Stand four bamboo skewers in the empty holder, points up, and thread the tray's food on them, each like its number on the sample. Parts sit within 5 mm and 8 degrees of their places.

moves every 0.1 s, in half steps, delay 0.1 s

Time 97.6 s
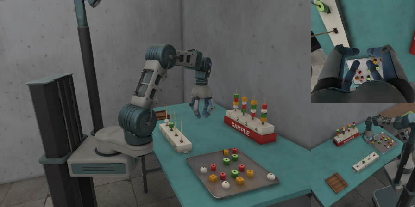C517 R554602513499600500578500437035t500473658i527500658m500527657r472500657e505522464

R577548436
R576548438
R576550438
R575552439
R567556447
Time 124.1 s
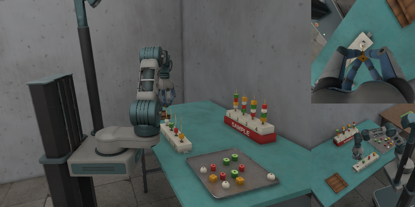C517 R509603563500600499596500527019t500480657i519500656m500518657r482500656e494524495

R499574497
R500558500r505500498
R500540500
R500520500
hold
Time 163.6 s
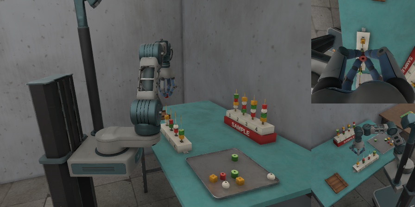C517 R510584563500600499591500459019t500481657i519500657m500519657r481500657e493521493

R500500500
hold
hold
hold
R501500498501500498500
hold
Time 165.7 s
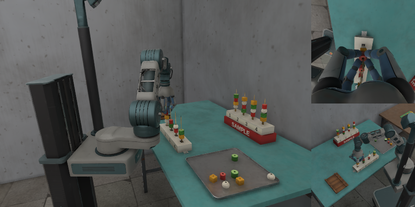C517 R509613564500600499591500459019t500481657i519500657m500519657r481500657e494527496

hold
Ri493499497m500493497r507499497
Rt500503498i494499497m500495497r505499497
R500500500t500501499i498500499m500498499r502500499
R500502500t500499500i501500500m500501500r499500500
Rt500497500i503500500m500503500r497500500
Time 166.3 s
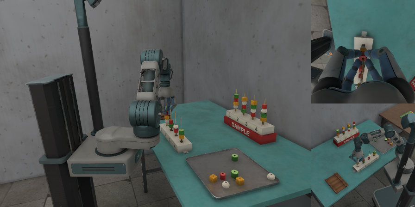C517 R509613564500600500591500459020t500480656i519500657m500520657r481500657e494527497

Rt500495500i505500500m500505500r495500500
R500480500t500491500i510500500m500509500r490500500
R500456500i508500500r492500500
R501426498t500495501
R503408495
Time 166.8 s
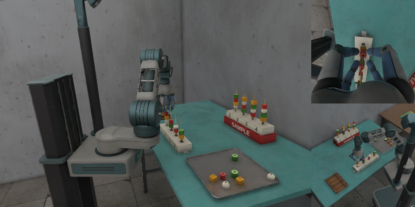C517 R509607564500600500591500459038t500471657i528500657m500528657r471500657e494526496

R515408479
R531424457
R548460435r500500501
R559494418
R565512412
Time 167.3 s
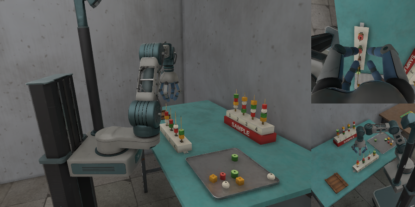C517 R517590553500600500591500459040t500470658i529500657m500530657r470500657e494520486

R565518412
R564520413
R562522413
R562524413
R561526414
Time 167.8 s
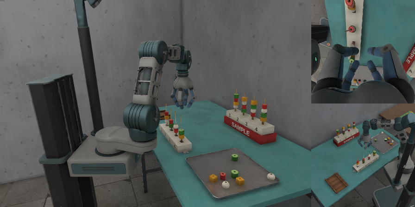C517 R534595530499600500591501459040t500470658i529500657m500530657r470500658e496518471

R563528415
R563526415
R564526413
R561526414e515514465
R561526414
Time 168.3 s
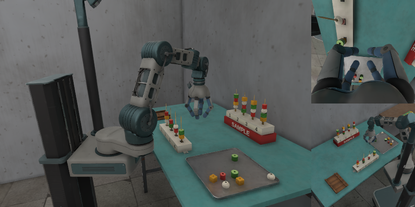C517 R551602507499600500591501459040t500470658i529500657m500530657r470500658e500518461

R561526414
R563526415
R563528415
R562526413
R561526414
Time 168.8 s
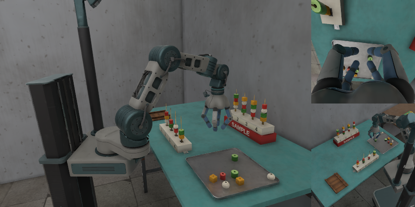C517 R568609484499600500591501459040t500470658i529500657m500530657r470500658e506522453

R563526415
R563526415
R563526415
R563526415
R563528415
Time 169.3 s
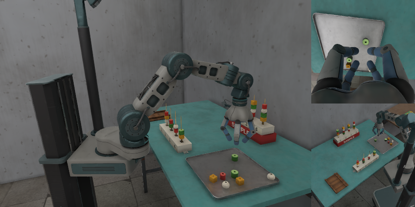C517 R585616461499600500591501459040t500470658i529500657m500530657r470500658e517529446

R561528414
R561526414e545548469
R560528416e547554470
R554538424e543558472
R548546437e541554480
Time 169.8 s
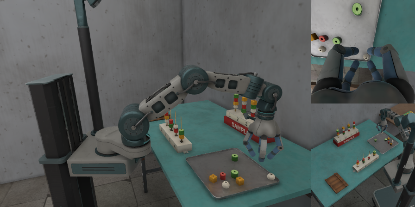C517 R601624439499600500591501459040t500470658i529500657m500530657r470500658e530541438

R531546462e526542488
R515540483499500497500
R504524496
hold
hold
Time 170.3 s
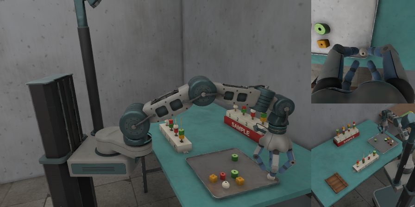C517 R607633431500600500591500459040t500470658i529500657m500530657r470500658e537551435

hold
R499514502
R499528502
R499532502
R502526501
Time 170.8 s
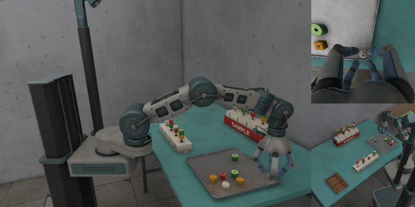C517 R607637432500600500591500459040t500470658i529500657m500530657r470500658e537552435

R500514500
R500504500
hold
hold
Rt500506500i495500501m500495501r507500500
Rt500512500i489500501m500489501r512500500
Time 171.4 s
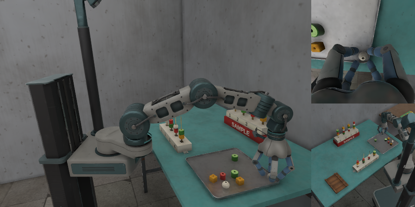C517 R607640432500600500591500459040t500470658i529500657m500530657r470500658e538553435

Ri489500500m500489500r508500500
Rt500504499i494500498m500494498r506500498
Rt500502500i496500500m500496500r503500500
Rt500503499i495500498m500495498r506500498
Rt500507497i491500496m500491496r510500496
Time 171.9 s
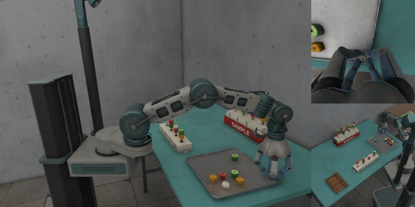C517 R607639432500600500591500459021t500480657i520500657m500520657r480500657e538553435

Ri490500495m500490495
R500496500i491500496
R500478500m500492496
R498456504
R488430514
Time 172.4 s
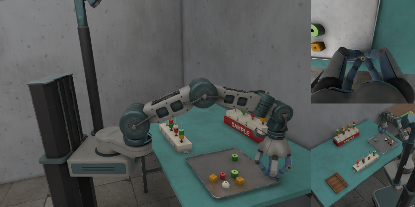C517 R607638432500600500591500459017t500482657i518500657m500519657r482500657e538552435

R476418530
R456430552
R442452571
R435464581
R434466583e442456522
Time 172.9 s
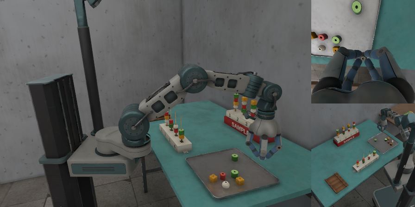C517 R598621442501600500591499459017t500482657i518500657m500519657r482500657e528538439

R434466583
R434466583
R434466586
R433466585
R434466583
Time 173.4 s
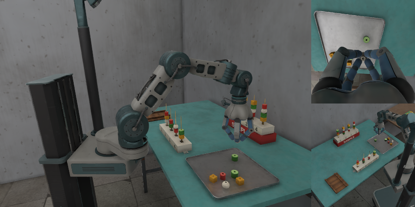C517 R580612464501600499591499459017t500482657i518500657m500519657r482500657e513526445

R434466583
R434466583
R435466581
R435466581
R434466583
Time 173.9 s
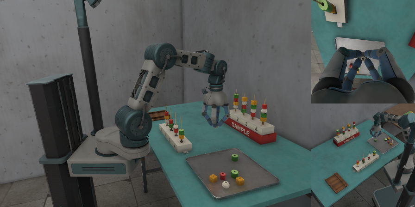C517 R562602486501600500591499459017t500482657i518500657m500519657r482500657e502519451

R434466583
R434468583
R435466581
R434466583
R434468583
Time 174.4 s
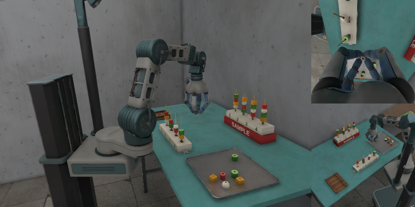C517 R544593508500600500591499459017t500482657i518500657m500519657r482500657e495516457

R434470583
R433474585
R433478585
R434482583
R438486579e500510549
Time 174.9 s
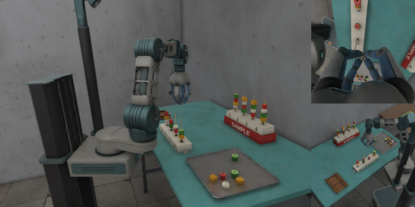C517 R526586530500600500591500459017t500482657i518500657m500519657r482500657e492515467

R451494562e498512539
R466498541
R483498521
hold
hold
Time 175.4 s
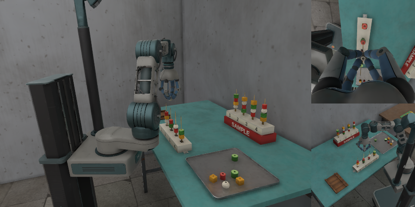C517 R515584544500600500591500459017t500482657i518500657m500519657r482500657e492517476

hold
hold
hold
R501500498
Rt500504499i492501496r509501496
hold
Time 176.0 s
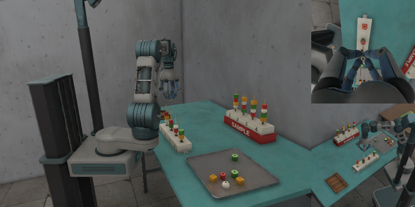C517 R515584544500600500591500459017t500482657i518500657m500519657r482500657e492517476

hold
hold
hold
hold
R500520500
R498538499
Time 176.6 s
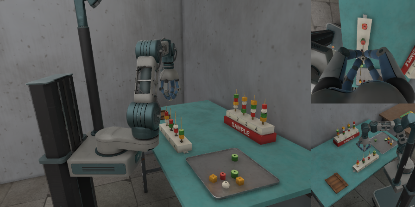C517 R515584544500600500591500459018t500482657i518500657m500519657r482500657e492517476

R498544499
R500542500
R500548500
R500556500
R498570499
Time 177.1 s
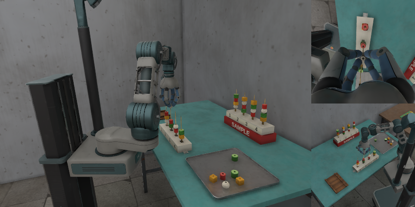C517 R515597544500600500591500459018t500482657i518500657m500519657r482500657e492518477

R500578500
R500566500
R500544500
R498522499
hold
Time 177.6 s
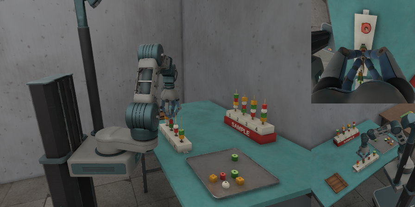C517 R515613544500600500591500459018t500482657i518500657m500519657r482500657e493521481

hold
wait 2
Rt500504498i494501497m500494498r506501497
R501502498t500501499i498500499m500498499r502500499
Rt500499500i501500500m500501500r499500500
R500500500t500496500i503500500m500503500r497500500
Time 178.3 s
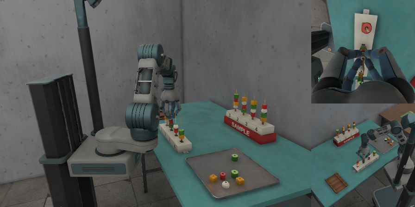C517 R515613544500600500591500459019t500482657i519500657m500519657r481500657e493521481

R500480500t500495500i505500500m500505500r495500500
R500456500t500488500i512500500m500512500r488500500
R500426500t500490500i510500500m500509500r490500500
R504408497t500494500i507500500r493500500
R519410480500498500500
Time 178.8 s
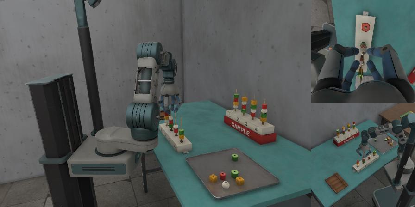C517 R515605544500600500591500459038t500471657i528500657m500529657r472500657e493519478

R539428459
R557462437
R569494425
R572514420
R572524420
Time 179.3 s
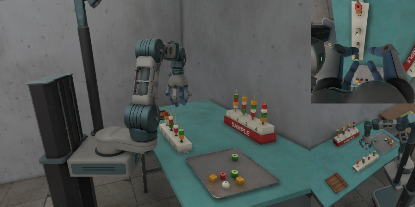C517 R528591530500600500592500460042t500470657i531500657m500530657r469500657e493516468

R571530421
R570536423e513510469
R569540425e518516473
R566542426
R567544429
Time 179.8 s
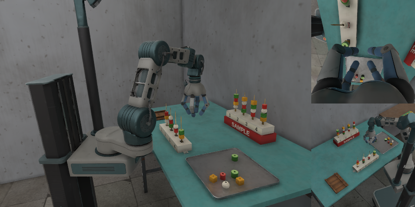C517 R545598511500600500592500460042t500470657i531500657m500530657r469500657e497518460

R567546429
R566546426
R566546426
R565546428
R566546426
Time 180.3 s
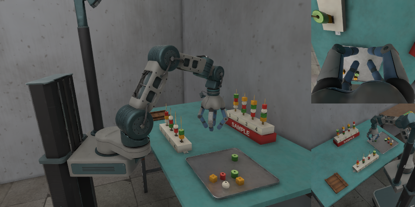C517 R564612490499600500592501460042t500470657i531500657m500530657r469500657e506522455

R565546428
R563548429
R557554437
R547558447
R530554468
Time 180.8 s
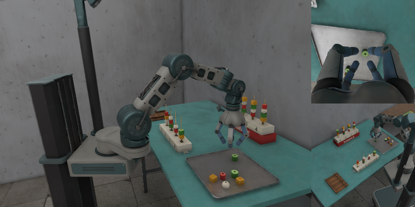C517 R580624473499600500592501460042t500470657i531500657m500530657r469500657e518530451

R513542487
R504522497
R500508500
hold
hold
